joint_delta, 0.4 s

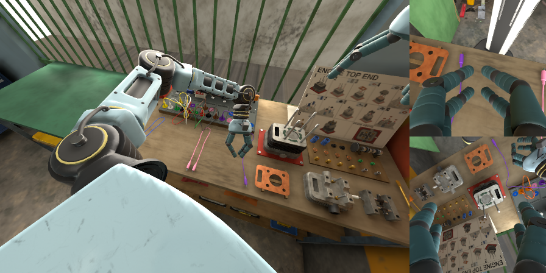R joints 126 -12 -128 24 -36 107 121, 548 -25 1226, 0 0 -100, 0 100 0, 112, tips 19 -66 131, 19 66 131, -19 66 131, -19 -66 131. L joints 90 43 -112 86 -44 81 159, 398 142 912, -55 -43 -72, -63 78 1, 10, tips 19 13 131, 19 -13 131, -19 -13 131, -19 13 131. Torso joints 707. Base. Head 43 54. Camera 109 51 1398, 43 40 -81, 68 -74 0

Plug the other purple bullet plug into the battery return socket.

R500500500501500500501500 L414427533447586473496499i500500500m500500500r500500500 B500500500
